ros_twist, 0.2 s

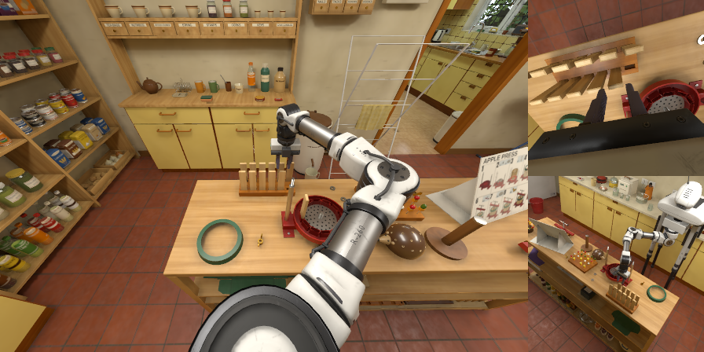R 822 -82 179, 0 0 -100, 2 -100 0, 35. Base. Head 0 44. Camera 252 0 666, 72 0 -69, 0 -100 0

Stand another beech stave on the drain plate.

twist: {linear: {x: -0.005, y: 0.006, z: -0.077}, angular: {x: 0.00, y: 0.00, z: 0.00}}
gripper: {position: 0.035}
cmd_vel: {linear: {x: 0.000, y: 0.000}, angular: {z: 0.00}}
head: {pan: 0.00, tilt: 0.00}
